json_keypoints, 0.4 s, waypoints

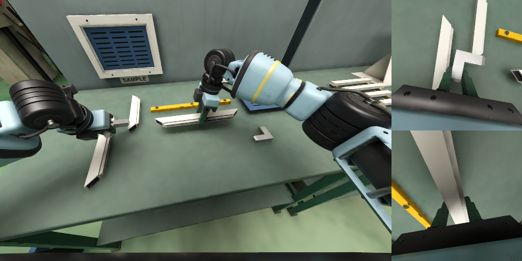R 601 -15 59, -4 26 -96, -98 -18 0, 38. L 518 303 72, 49 9 -87, 18 -98 0, 23. Base. Head 0 47. Camera 213 0 401, 68 0 -73, 0 -100 0
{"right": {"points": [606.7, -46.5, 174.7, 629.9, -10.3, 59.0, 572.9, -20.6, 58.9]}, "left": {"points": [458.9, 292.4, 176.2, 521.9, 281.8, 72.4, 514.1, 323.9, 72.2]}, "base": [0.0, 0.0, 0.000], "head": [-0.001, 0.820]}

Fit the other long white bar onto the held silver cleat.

{"right": {"points": [606.9, -46.9, 137.6, 625.2, -12.3, 21.7, 578.1, -20.8, 21.6]}, "left": {"points": [459.0, 291.8, 176.1, 520.7, 286.1, 72.0, 514.7, 318.4, 71.9]}, "base": [0.1, 0.0, 0.000]}
